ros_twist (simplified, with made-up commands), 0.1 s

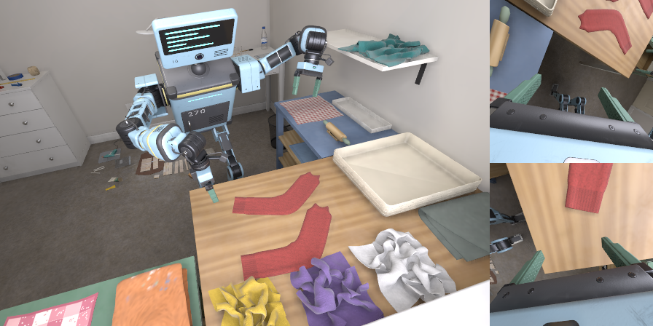R 651 -116 844, 1 14 -99, 100 -6 0, 110. L 445 395 1027, 25 -31 -92, 11 -93 35, 110. Base. Camera 1330 -181 1488, -75 22 -63, 35 93 -8

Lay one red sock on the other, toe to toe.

right_twist: {linear: {x: 0.000, y: 0.000, z: 0.000}, angular: {x: 0.00, y: 0.00, z: 0.00}}
right_gripper: {position: 0.110}
left_twist: {linear: {x: 0.000, y: 0.000, z: 0.000}, angular: {x: 0.00, y: 0.00, z: 0.00}}
left_gripper: {position: 0.110}
cmd_vel: {linear: {x: 0.240, y: -0.029}, angular: {z: -0.25}}
